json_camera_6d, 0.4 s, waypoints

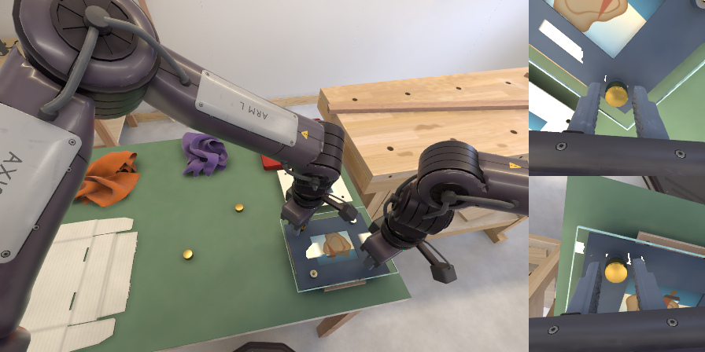R 247 184 550, 0 64 77, -87 37 -31, 31. L 89 119 605, 0 64 77, -69 56 -46, 31. Base. Head 2 50. Camera 601, 0 -64 -77
{"right": {"position": [0.247, 0.184, 0.550], "rotation": [0.486, 0.669, -0.562, -0.874, 0.374, -0.310], "gripper": 0.031}, "left": {"position": [0.089, 0.119, 0.605], "rotation": [0.722, 0.531, -0.444, -0.692, 0.558, -0.459], "gripper": 0.031}, "base": [0.000, 0.000, 0.000], "head": [0.036, 0.872]}

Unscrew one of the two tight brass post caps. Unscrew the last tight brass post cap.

{"right": {"position": [0.247, 0.184, 0.549], "rotation": [-0.019, 0.766, -0.642, -1.000, -0.014, 0.013], "gripper": 0.000}, "left": {"position": [0.089, 0.119, 0.605], "rotation": [0.274, 0.738, -0.617, -0.962, 0.214, -0.172], "gripper": 0.000}, "base": [0.000, 0.000, 0.000], "head": [0.036, 0.872]}
